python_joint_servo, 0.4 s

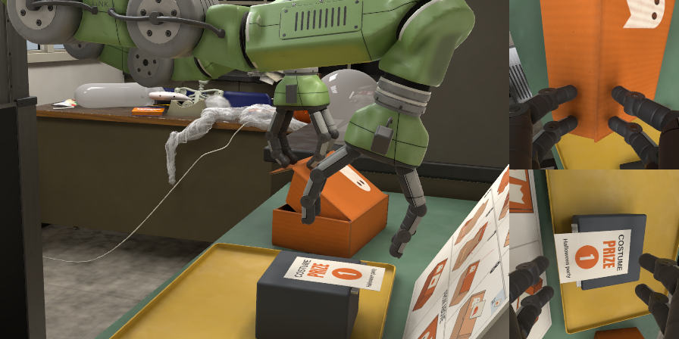R joints 6 46 27 24 59 -148 -124, 615 -255 142, -26 1 -97, -97 3 26, 92, tips 18 -54 147, 18 54 147, -18 54 147, -18 -54 147. L joints -15 -19 81 53 57 -144 -122, 490 91 147, 7 -2 -100, 97 -24 7, 34, tips 19 25 146, 18 -25 146, -18 -25 146, -18 24 146. Torso joints 703. Base. Camera 669 -995 369, -23 95 -22, 97 24 3
right.servo_j([0.098, 0.806, 0.479, 0.425, 1.035, -2.590, -2.159])
right.gripper.move(0.092)
right.move_thumb(0.018, -0.054, 0.147)
right.move_index(0.018, 0.054, 0.147)
right.move_middle(-0.018, 0.054, 0.147)
right.move_ring(-0.018, -0.054, 0.147)
left.servo_j([-0.255, -0.328, 1.413, 0.920, 0.993, -2.511, -2.136])
left.gripper.move(0.034)
left.move_thumb(0.019, 0.025, 0.146)
left.move_index(0.018, -0.025, 0.146)
left.move_middle(-0.018, -0.025, 0.146)
left.move_ring(-0.018, 0.024, 0.146)
torso.move(0.703)
base.move(0.000, 0.000, 0.000)

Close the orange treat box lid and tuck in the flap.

right.servo_j([0.098, 0.812, 0.472, 0.424, 1.031, -2.585, -2.163])
right.gripper.move(0.093)
right.move_middle(-0.018, 0.053, 0.147)
left.servo_j([-0.258, -0.535, 1.188, 1.430, 0.710, -2.098, -2.418])
left.gripper.move(0.025)
left.move_thumb(0.019, 0.023, 0.146)
left.move_index(0.018, -0.023, 0.147)
left.move_middle(-0.018, -0.023, 0.147)
left.move_ring(-0.018, 0.023, 0.147)
